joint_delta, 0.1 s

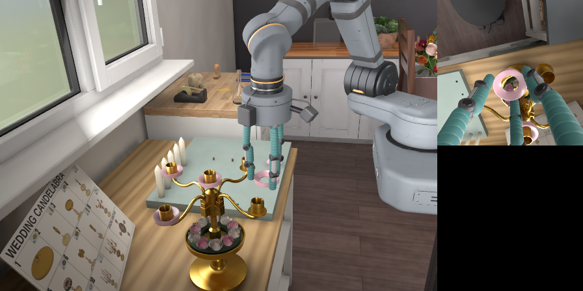R joints 43 -97 22 98 -21 70 5, 394 176 302, 2 -2 -100, -50 87 -3, 54. Torso joints 797. Camera 263 933 746, 27 -86 -43, -96 -27 -7

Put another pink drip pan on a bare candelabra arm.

R414548522415474576509492
